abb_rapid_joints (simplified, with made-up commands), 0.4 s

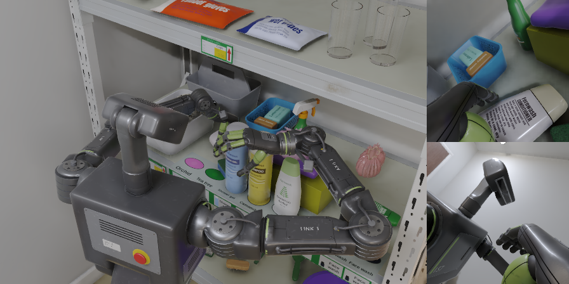R joints 109 75 -92 120 6 74 102, 231 -147 308, -37 67 -64, -32 56 77, 80, tips 15 -1 124, 21 94 126, 4 94 126, -12 94 122, -27 93 108. L joints 82 16 -75 58 73 -59 14, 659 32 52, -5 -8 -100, -88 48 1, 96, tips 15 12 123, 21 -101 126, 4 -106 125, -13 -107 122, -28 -104 102. Torso joints 451. Base. Camera -665 -522 1065, 74 35 -58, 42 -91 -1
T_ROB_R: MoveAbsJ [108.9,75.2,-91.8,120.5,6.1,73.8,102.5], v10, fine, tool0;
T_ROB_R: g_MoveTo 79.6;
T_ROB_R: Set_thumb [15.5,-0.8,124.3];
T_ROB_R: Set_index [20.6,93.7,125.9];
T_ROB_R: Set_middle [3.6,94.0,125.6];
T_ROB_R: Set_ring [-12.4,94.5,121.5];
T_ROB_R: Set_little [-27.2,93.5,107.6];
T_ROB_L: MoveAbsJ [81.6,16.0,-74.9,58.3,73.3,-59.3,14.1], v10, fine, tool0;
T_ROB_L: g_MoveTo 96.0;
T_ROB_L: Set_thumb [15.4,12.0,123.1];
T_ROB_L: Set_index [21.2,-101.3,125.6];
T_ROB_L: Set_middle [4.1,-106.3,125.5];
T_ROB_L: Set_ring [-13.0,-106.5,121.7];
T_ROB_L: Set_little [-27.9,-104.4,102.2];
Set_torso [451.0];
Set_base [0.0,0.0,0.0];

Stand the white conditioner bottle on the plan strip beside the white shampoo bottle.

T_ROB_R: MoveAbsJ [108.9,75.2,-91.8,120.5,6.1,73.7,102.5], v10, fine, tool0;
T_ROB_R: g_MoveTo 79.4;
T_ROB_R: Set_thumb [15.3,-0.6,124.3];
T_ROB_R: Set_index [20.5,93.6,125.9];
T_ROB_R: Set_middle [3.6,94.4,125.2];
T_ROB_R: Set_little [-27.5,95.3,107.4];
T_ROB_L: MoveAbsJ [79.4,15.9,-75.3,58.4,71.9,-57.3,14.5], v60, fine, tool0;
T_ROB_L: g_MoveTo 95.7;
T_ROB_L: Set_thumb [15.5,10.6,123.2];
T_ROB_L: Set_index [21.2,-104.0,124.7];
T_ROB_L: Set_middle [4.1,-104.3,125.5];
T_ROB_L: Set_ring [-12.0,-104.5,121.7];
T_ROB_L: Set_little [-27.9,-103.4,103.2];
